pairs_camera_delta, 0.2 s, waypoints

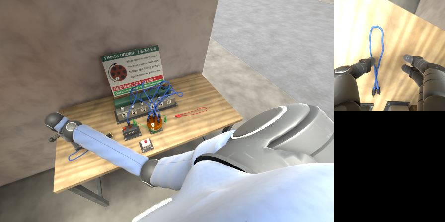R -554 187 916, -11 53 84, -60 -71 37, 70, tips 0 -48 176, 15 45 177, -15 45 176. Base. Head -38 50. Camera 900, 0 -64 -77

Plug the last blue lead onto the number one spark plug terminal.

position x=+40 y=-16 z=+18 rotation rx=-1.1 ry=+0.9 rz=-0.7 thumb thumb_x=+0 thumb_y=+0 thumb_z=+0 index index_x=+0 index_y=+0 index_z=+0 middle middle_x=+0 middle_y=+0 middle_z=+0 | base forward=+0 left=+0 turn_left=+0.0
